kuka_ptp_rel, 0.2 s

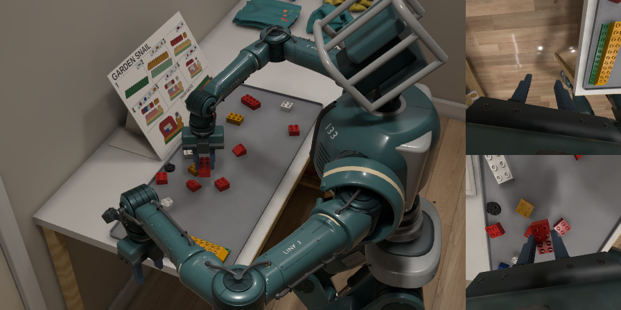R joints 87 32 -97 97 -94 82 -40, 464 -115 79, -1 -1 -100, -96 -27 1, 30. L joints 94 61 -96 101 91 -88 13, 461 316 141, 0 1 -100, -46 -89 -1, 46. Torso joints 356. Base. Camera 73 1073 1188, 19 -73 -65, -97 -25 -1

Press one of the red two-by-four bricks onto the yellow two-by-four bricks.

R: PTP_REL {A1 0.00, A2 -6.95, A3 0.43, A4 -2.76, A5 0.29, A6 0.74, A7 -7.92}
R: GRIP(18.6)
